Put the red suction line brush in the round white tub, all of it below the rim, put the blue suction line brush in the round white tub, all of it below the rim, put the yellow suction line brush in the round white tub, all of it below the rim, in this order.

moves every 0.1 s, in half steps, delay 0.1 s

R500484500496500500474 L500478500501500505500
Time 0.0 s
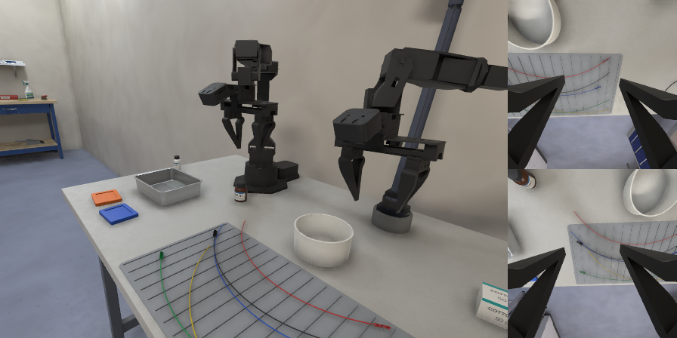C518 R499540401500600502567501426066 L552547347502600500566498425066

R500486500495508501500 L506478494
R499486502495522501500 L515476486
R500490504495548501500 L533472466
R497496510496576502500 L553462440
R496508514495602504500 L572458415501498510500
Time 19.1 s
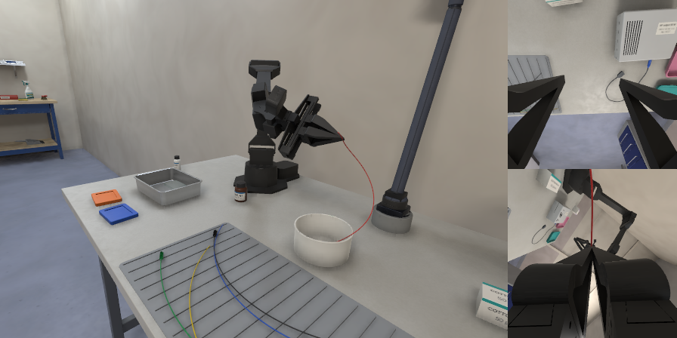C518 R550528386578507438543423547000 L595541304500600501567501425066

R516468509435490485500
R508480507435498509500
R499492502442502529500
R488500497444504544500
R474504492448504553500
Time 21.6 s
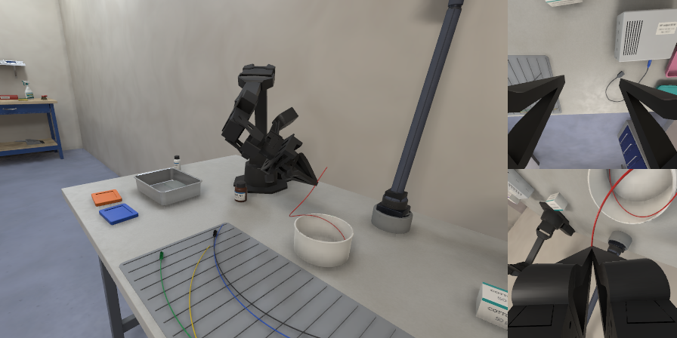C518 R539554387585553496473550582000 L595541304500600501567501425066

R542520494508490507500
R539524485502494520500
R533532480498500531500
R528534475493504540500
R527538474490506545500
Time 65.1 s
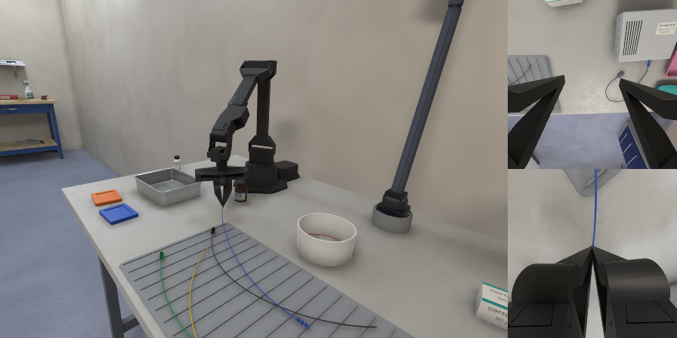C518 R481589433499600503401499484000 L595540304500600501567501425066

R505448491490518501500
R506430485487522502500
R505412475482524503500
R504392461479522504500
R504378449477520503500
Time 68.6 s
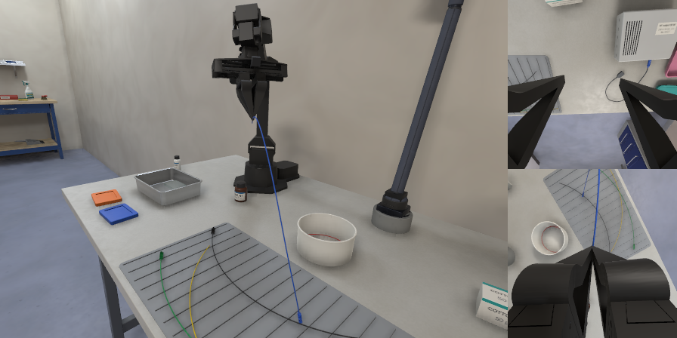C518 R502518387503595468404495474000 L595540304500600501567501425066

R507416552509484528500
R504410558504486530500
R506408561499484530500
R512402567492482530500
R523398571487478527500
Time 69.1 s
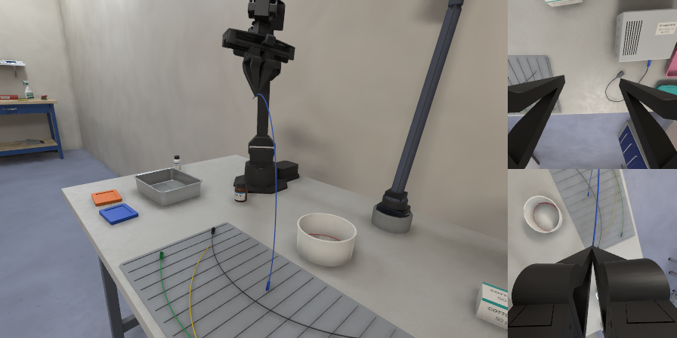C518 R503507395490596476409481464000 L595540304500600501567501425066

R534402573482474524500
R542412575483472518500
R547424578486472513500
R545440579492472507500
R544452576497474501500
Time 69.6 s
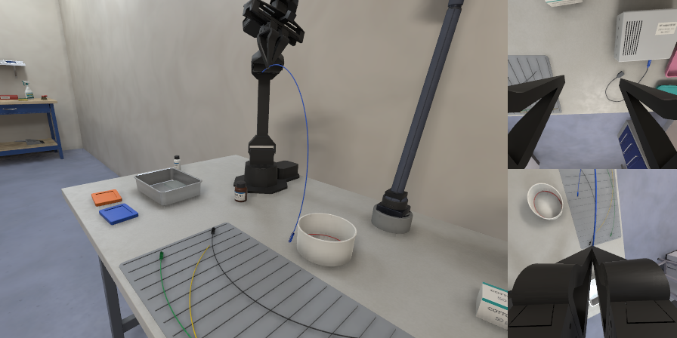C518 R510493408482593467420467451000 L595540304500600501567501425066

R539464569500476496500
R535474559502480492500
R531480550503482490500
R525486540504486489500
R520490530503490490500
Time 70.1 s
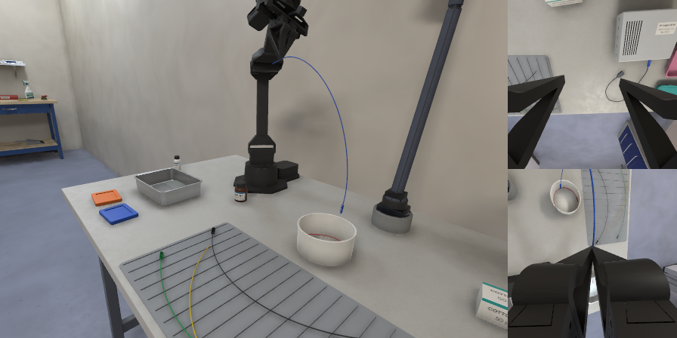C518 R517489419491594468427472438000 L595540304500600501567501425066

R515490522501494491500
hold
R504488514
hold
hold
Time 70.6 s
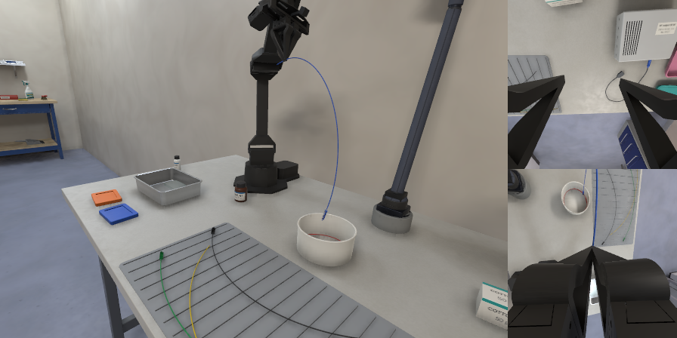C518 R519489421495595470428475435000 L595540304500600501567501425066

hold
hold
hold
hold
hold
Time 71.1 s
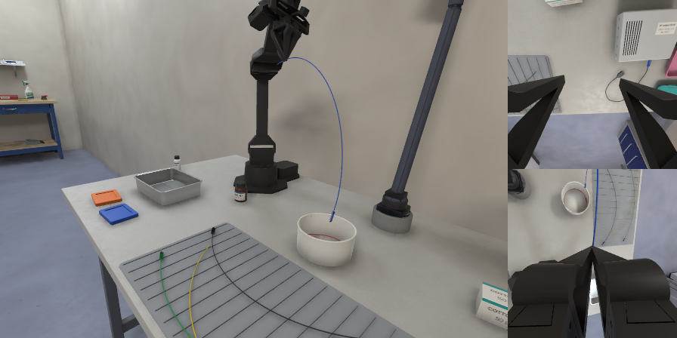C518 R519489421495595470428475435000 L595540304500600501567501425066

hold
hold
hold
hold
hold
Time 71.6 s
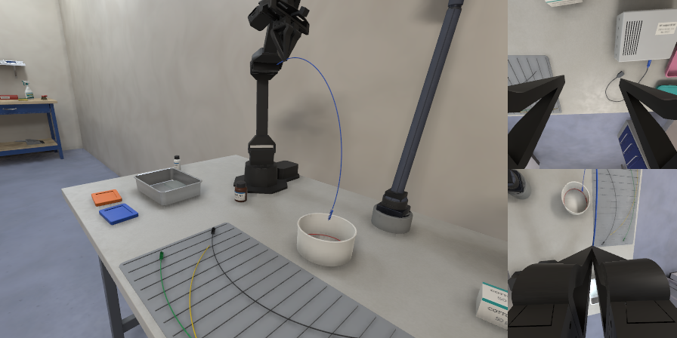C518 R519489421495595470428475435000 L595540304500600501567501425066

hold
hold
hold
hold
hold
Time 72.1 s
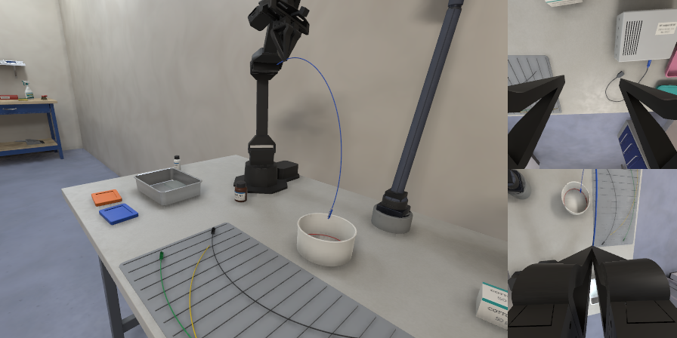C518 R519489421495595470428475435000 L595540304500600501567501425066

hold
hold
hold
hold
hold
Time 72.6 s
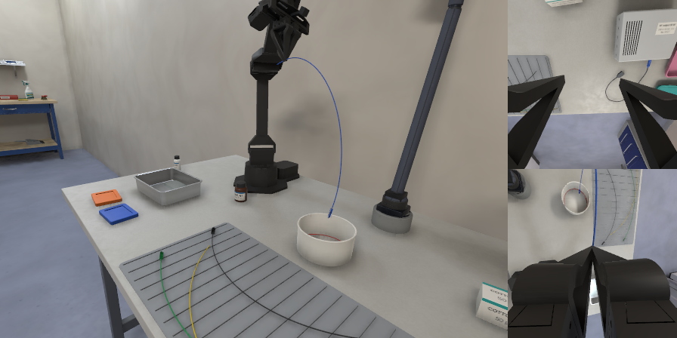C518 R519489421495595470428475435000 L595540304500600501567501425066

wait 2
R498490511496496502500
R496490511496492507500
R494496510496484514500
R493504508501476519500
R491520499507470525500
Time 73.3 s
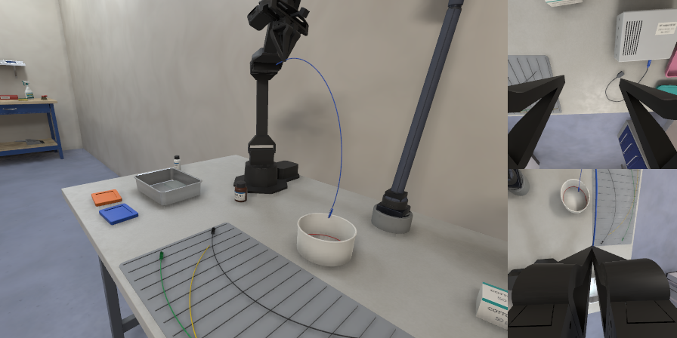C518 R519490421493595470430474433000 L595540304500600501567501425066

R487538490515466530500
R481556480520470537500
R483572469524474542500
R484580460520482549500
R487580455515486555500
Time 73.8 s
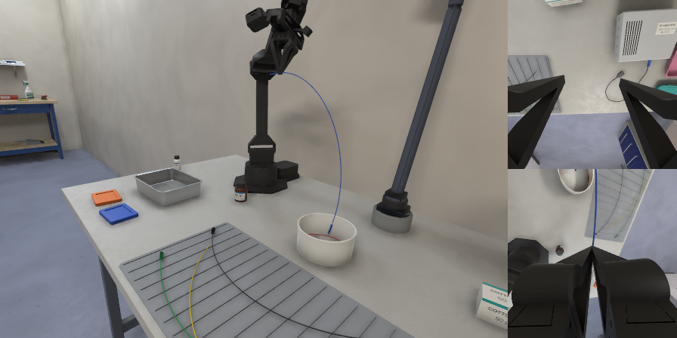C518 R516500418476595479454470417000 L595540304500600501567501425066

R486578453508490562500
R483574449500490567500
R480568447497490570500
R481564445494486570500
R486558444497478570500
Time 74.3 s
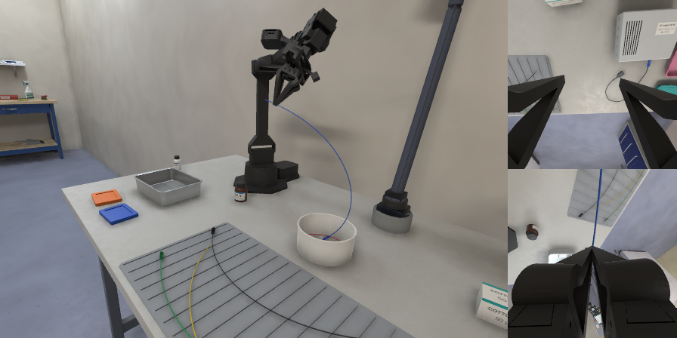C518 R513515409444581482472461412000 L595540304500600501567501425066

R496554440501468563500
R514544436505454547500
R532532433512442528500
R547522435518432513500
R555516437520430505500
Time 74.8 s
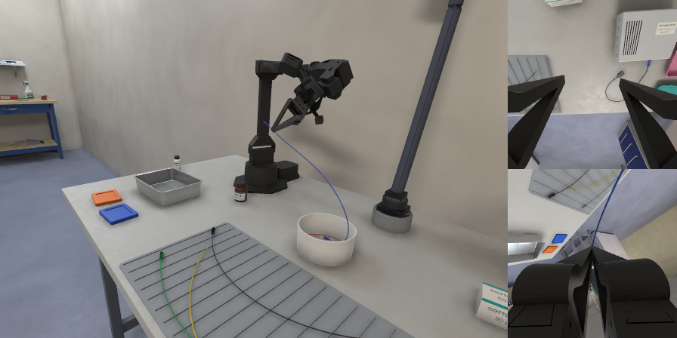C518 R513527398424556468508459409000 L595540304500600501567501425066

R560514440521430500500
R567514444520432498500
R574512448519434495500
R578508448517438494500
R581502448514438492500
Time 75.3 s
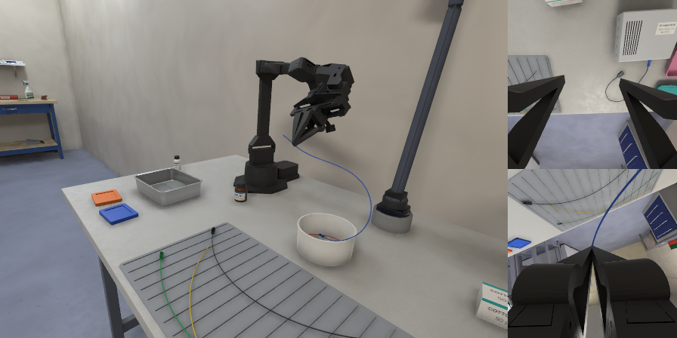C518 R524532386443563446551475417000 L595540304500600501567501425066

R581494448510436490500
R578488448505434487500
R574482448501432482500
R571478449496432479500
R569474452492430477500
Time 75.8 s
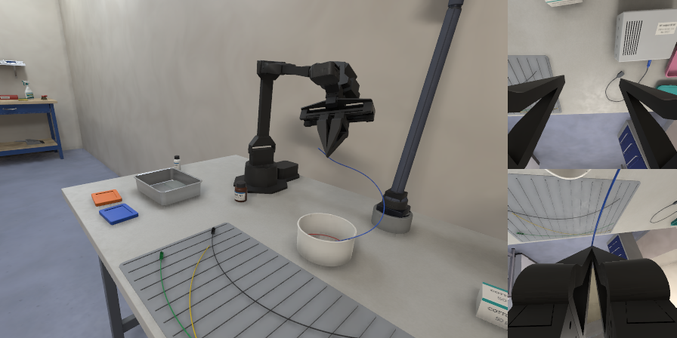C518 R540535377474572435582480446000 L595540304500600501567501425066

R572472459491428476500
R575468467489428475500
R577462475487428474500
R578458485484430475500
R576452500479430476500
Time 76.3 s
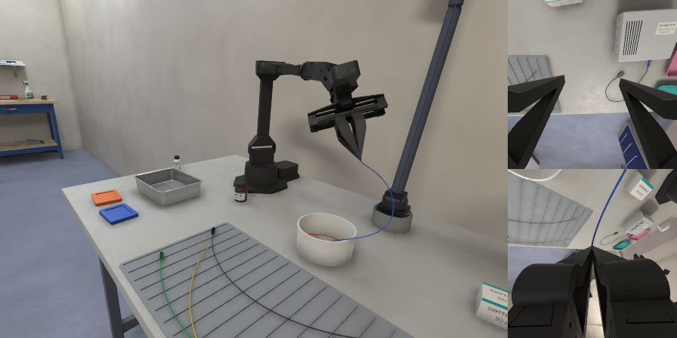C518 R556534371523571433595469499000 L595540304500600501567501425066

R570448515473430480500
R557448533466432487500
R542454552462436494500
R525452568456442500500
R511452580453448505500
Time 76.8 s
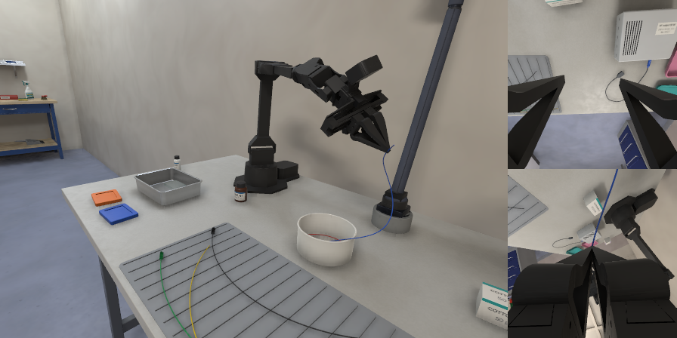C518 R568531376558559443581469550000 L595540304500600501567501425066

R496460588451454509500
R482470591452458511500
R470480591454460512500
R461490588455462513500
R457498582458466517500
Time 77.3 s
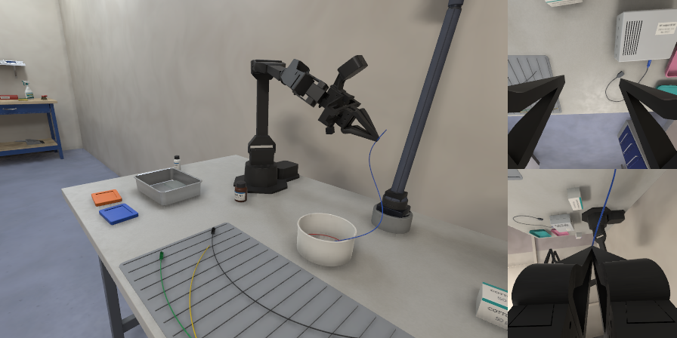C518 R568529390570549448562494579000 L595540304500600501567501425066

R458504573461470519500
R468502560467478518500
R476500546475484516500
R485494530483492509500
R492488518489496503500
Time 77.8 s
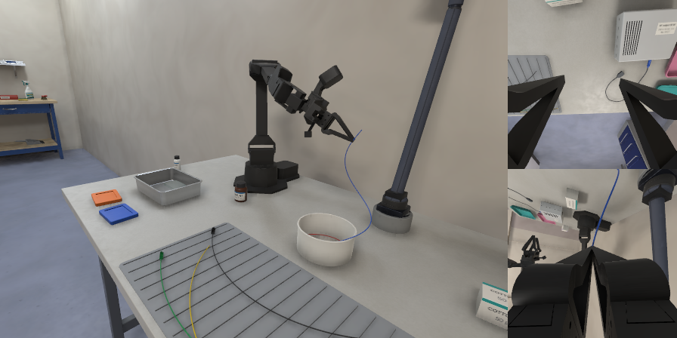C518 R561533404574548452543521588000 L595540304500600501567501425066

hold
hold
R497482501
hold
hold
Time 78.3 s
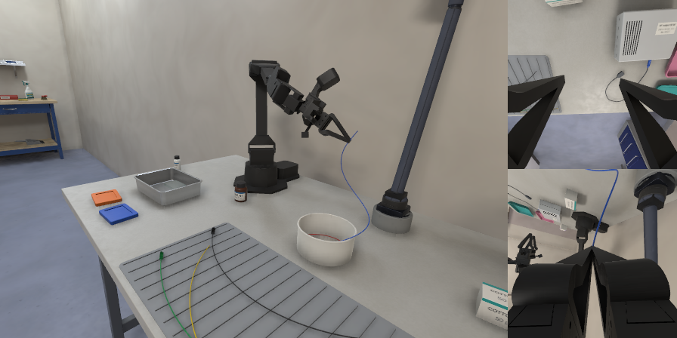C518 R560534406574548453540524588000 L595540304500600501567501425066

R496480500496496500500
R495476497495492501500
R493468492493482508500
R492460482489472515500
R491452476484462528500
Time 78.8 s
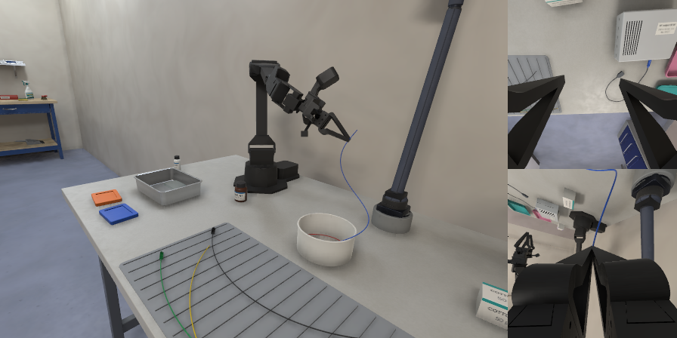C518 R560532406576550457535526590000 L595540304500600501567501425066

R489448475478456538500
R486446476470456547500
R485450482464456551500
R480466498460456549500
R477484517460456541500
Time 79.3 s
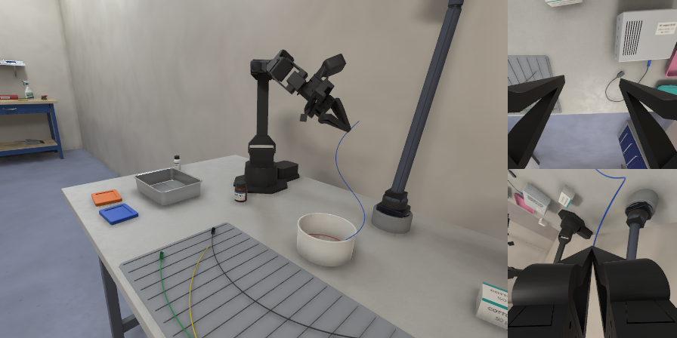C518 R557526402570565470499544590000 L595540304500600501567501425066

R468506532467460529500
R457520542474464517500
R446532545483468509500
R439540541489470503500
R441544530494470503500
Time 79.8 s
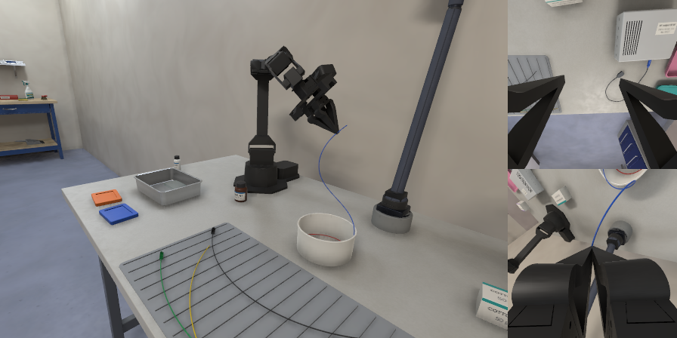C518 R550531408565572477466555576000 L595540304500600501567501425066

R442546520495470504500
R446550501498468508500
R449552484500468512500
R456548468498468515500
R464536454494472518500
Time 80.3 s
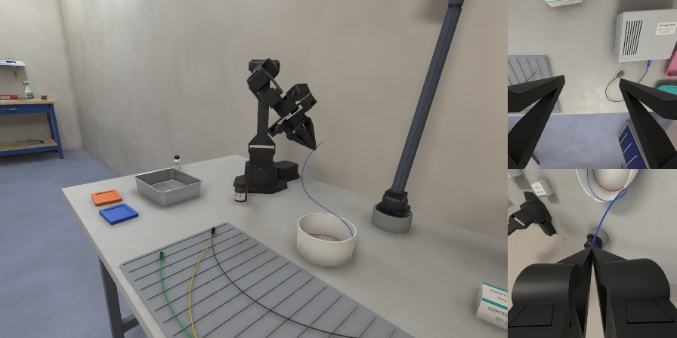C518 R539543411565575491447554566000 L595540304500600501567501425066

R476524454494476515500
R486514460495482513500
R494502474495488509500
hold
R503488490
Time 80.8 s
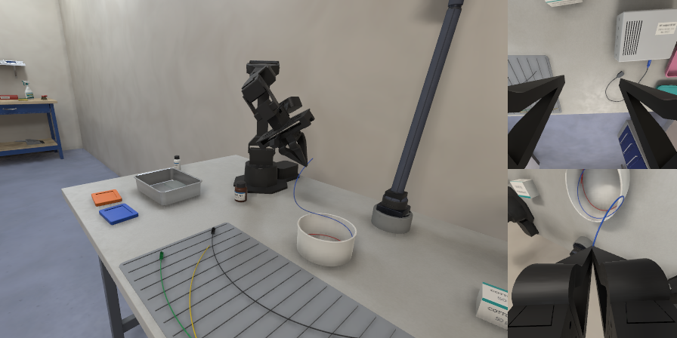C518 R535549404559581499435549558000 L595540304500600501567501425066

hold
hold
R501488491493496500500
R496488486
R491488472494496499500
R488486461501500498500
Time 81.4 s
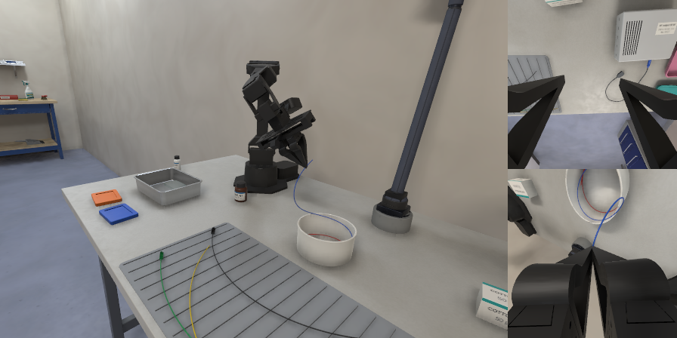C518 R535549403558581499433549557000 L595540304500600501567501425066

R501484462518508492500
R524480470538514487500
R552484482544514484500
R574490492541508482500
R590500496532502481500
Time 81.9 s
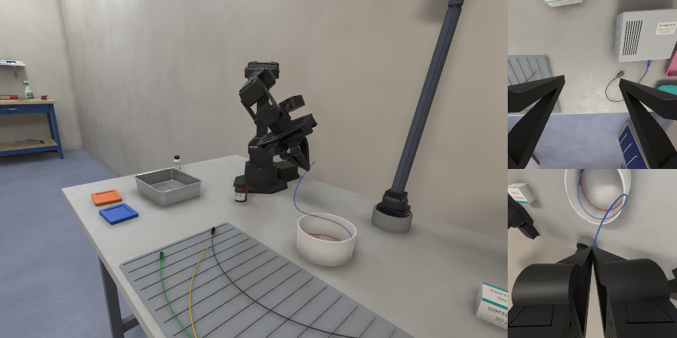C518 R537549398563577511440539570000 L595540304500600501567501425066

R593508498527500481500
R586522494522496485500
R575532490518492489500
R550544481511488497500
R525550473502486504500
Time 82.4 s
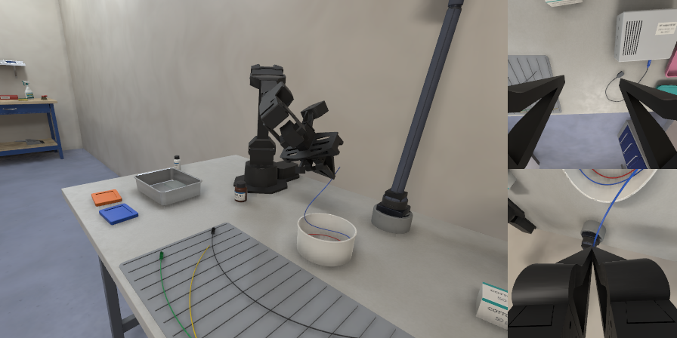C518 R553556398569567526442530576000 L595540304500600501567501425066

R497554466494484510500
R479556465485484514500
R473552463478484518500
R475546463474486517500
R482534467473488515500
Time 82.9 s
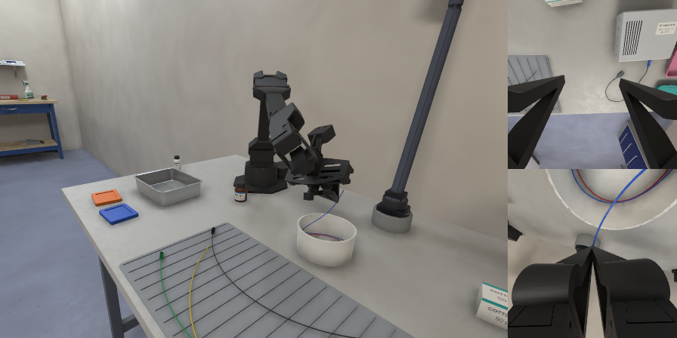C518 R551569392561573531433527569000 L595540304500600501567501425066

R490524473477492512500
R497508482483494506500
hold
R503494495
hold
